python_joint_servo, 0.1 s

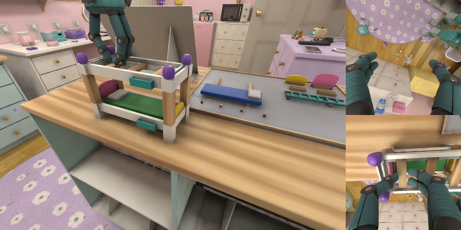R joints 89 58 -77 80 -83 84 22, 538 -235 963, -1 3 -100, -94 -33 -1, 19, tips 0 -19 146, 12 17 147, -12 17 146. L joints 57 112 -33 123 -64 93 -104, 300 389 1097, 0 0 -100, -76 -65 0, 112, tips 0 66 145, 12 -64 147, -12 -64 147. Torso joints 484. Base. Head -46 35. Camera 170 -63 1057, 57 -59 -57, -72 -70 0
right.servo_j([1.561, 1.010, -1.347, 1.403, -1.444, 1.469, 0.376])
right.gripper.move(0.019)
right.move_thumb(0.000, -0.019, 0.146)
right.move_index(0.012, 0.017, 0.147)
right.move_middle(-0.012, 0.017, 0.146)
left.servo_j([1.000, 1.953, -0.575, 2.152, -1.113, 1.617, -1.816])
left.gripper.move(0.112)
left.move_thumb(0.000, 0.066, 0.145)
left.move_index(0.012, -0.064, 0.147)
left.move_middle(-0.012, -0.064, 0.147)
torso.move(0.484)
base.move(0.000, 0.000, 0.000)
head.move(-0.797, 0.612)

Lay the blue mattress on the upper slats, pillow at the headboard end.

right.servo_j([1.591, 1.065, -1.329, 1.448, -1.417, 1.509, 0.437])
right.gripper.move(0.058)
right.move_thumb(0.000, -0.040, 0.146)
right.move_index(0.012, 0.039, 0.147)
right.move_middle(-0.012, 0.039, 0.146)
left.servo_j([1.000, 1.953, -0.575, 2.153, -1.113, 1.617, -1.815])
left.gripper.move(0.113)
left.move_index(0.012, -0.065, 0.147)
left.move_middle(-0.012, -0.065, 0.147)
